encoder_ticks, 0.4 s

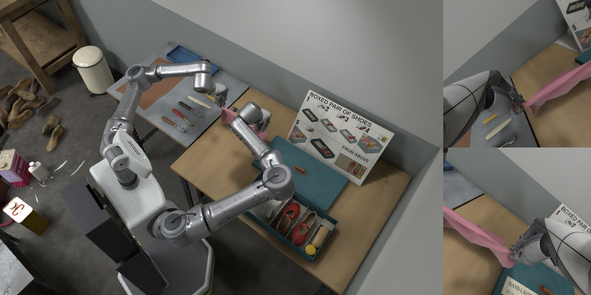R joints 97 42 -85 104 69 -69 77, 683 -1 185, -9 -2 -100, 98 20 -9, 0, tips 18 45 135, 25 54 136, 8 50 135, -11 51 131. L joints 71 62 -47 102 -117 92 -119, 637 223 187, -9 -2 -100, -98 -20 9, 0, tips 18 -47 135, 28 -56 136, 6 -46 133, -11 -51 132. Torso joints 630. Base. Camera -7 -678 1493, 31 45 -84, 78 -63 -4
3146,2530,1083,3236,2832,1259,2924,0,18,45,135,25,54,136,8,50,135,-11,51,131,2853,2751,1509,3205,722,3097,693,0,18,-47,135,28,-56,136,6,-46,133,-11,-51,132,630,0,0,2048

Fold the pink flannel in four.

3112,2571,1069,3381,2835,1228,3008,0,22,78,119,20,35,127,6,41,130,-11,51,131,2803,2764,1499,3330,761,3131,795,0,22,-79,119,20,-35,126,5,-42,131,-11,-52,132,630,0,0,2048
